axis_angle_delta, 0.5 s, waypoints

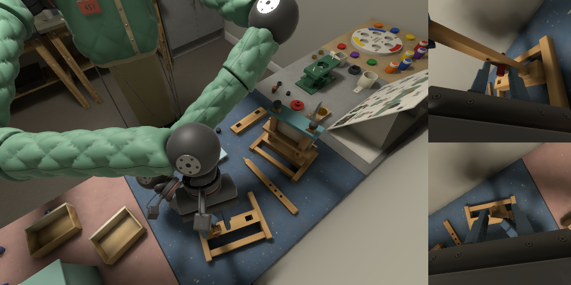R 946 87 219, 42 -3 -91, -7 -100 0, 42. L 906 84 109, 80 50 -33, -17 -33 -93, 33. Camera 1037 70 691, -52 17 -83, 38 92 -4

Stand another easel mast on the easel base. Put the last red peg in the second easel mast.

right position: 0.0 0.0 -0.2; rotation: 0.66 0.74 0.13 0.2
left position: -1.2 -0.6 0.4; rotation: -0.79 0.37 0.49 0.2
